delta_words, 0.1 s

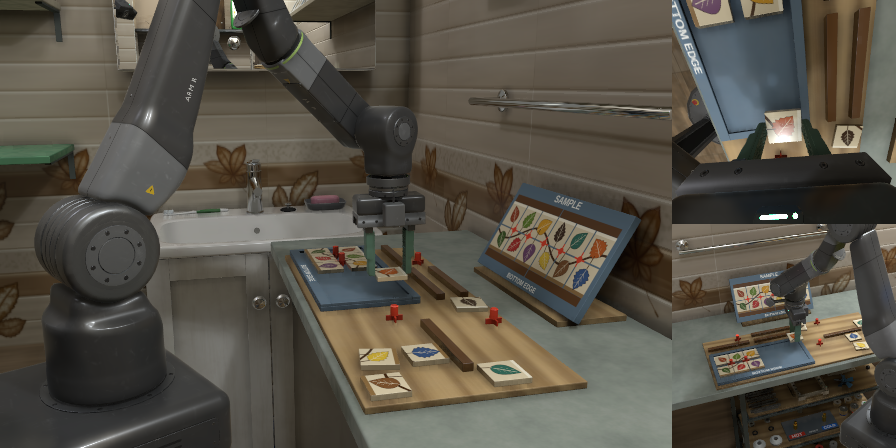R 85 297 1004, 2 100 0, 99 -2 16, 50. Base. Camera 1215, 0 22 98, 100 1 0

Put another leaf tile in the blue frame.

R left 6 down 5 away 11 ccw 3 close 1 B500500500
